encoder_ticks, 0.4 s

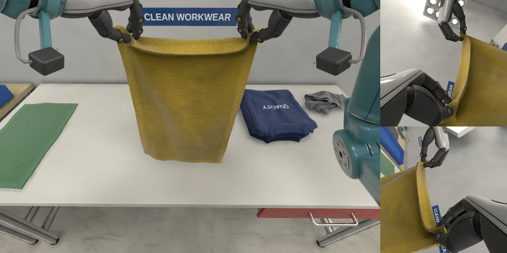R joints 68 17 -19 127 41 -103 -2, 485 -116 1322, 62 0 -79, 54 73 43, 1, tips 16 41 122, 21 57 124, 5 57 124. L joints 78 35 -35 127 51 -88 12, 485 116 1322, 62 -1 -79, -54 73 -43, 2, tips 15 -40 123, 22 -56 125, 4 -57 125. Torso joints 388. Base. Head 0 46. Camera 124 0 1446, 70 0 -72, 0 -100 0
2821,2247,1826,3489,2515,873,2022,1,16,41,122,21,57,124,5,57,124,2931,2442,1648,3489,2634,1046,2180,2,15,-40,123,22,-56,125,4,-57,125,388,0,0,2048,2049,2569

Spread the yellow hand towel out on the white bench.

2859,2277,1801,3510,2580,847,2089,0,16,50,119,20,50,121,4,56,124,2943,2450,1668,3511,2689,1008,2198,0,17,-51,119,21,-46,121,4,-54,123,388,0,0,2048,2049,2570
